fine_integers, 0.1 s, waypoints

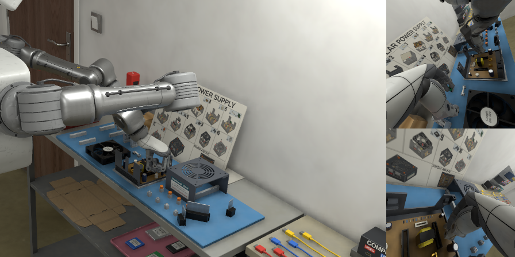R 597 -65 45, 0 0 -100, 70 -72 0, 0, tips 19 44 122, 20 56 123, 7 47 78, -11 44 70. L 636 168 111, 0 0 -100, -64 77 0, 44, tips 14 -21 134, 25 -81 136, 7 -81 136, -11 -43 71. Base. Camera -435 -1270 922, 64 65 -41, 74 -67 9
59715,-6455,4467,29098,11770,-36,0,1856,4379,12206,1958,5609,12345,701,4748,7777,-1107,4363,6953,63613,16774,11065,10621,-29524,53,4382,1371,-2073,13366,2547,-8074,13550,653,-8076,13553,-1077,-4324,7143,0,0,0

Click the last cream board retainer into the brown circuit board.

59715,-6455,3867,29152,11717,-62,26,1846,4698,12109,1998,5288,12167,703,4751,7385,-1106,4411,6666,63616,16804,11068,10621,-29520,43,4389,1374,-2049,13372,2549,-8155,13525,752,-8135,13533,-1075,-4327,7064,30,22,-7
